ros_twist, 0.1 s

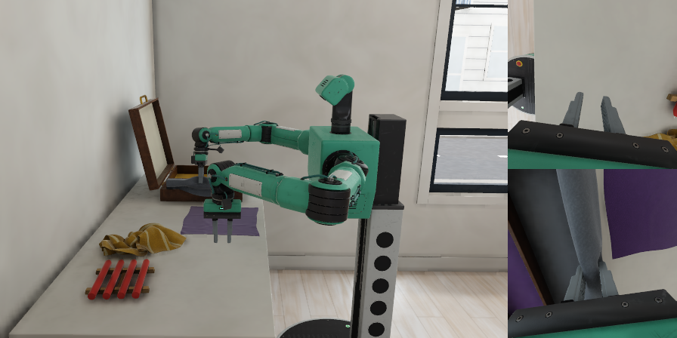R 611 -338 104, 0 20 -98, 0 98 20, 21. L 474 371 124, 0 0 -100, 100 0 0, 30. Base. Camera 405 1667 686, -2 -97 -25, -100 1 2

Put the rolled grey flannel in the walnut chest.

right_twist: {linear: {x: 0.003, y: -0.060, z: -0.026}, angular: {x: 0.23, y: -0.03, z: 0.01}}
right_gripper: {position: 0.019}
left_twist: {linear: {x: 0.000, y: 0.000, z: 0.000}, angular: {x: 0.00, y: 0.00, z: 0.00}}
left_gripper: {position: 0.030}
cmd_vel: {linear: {x: 0.000, y: 0.000}, angular: {z: 0.00}}
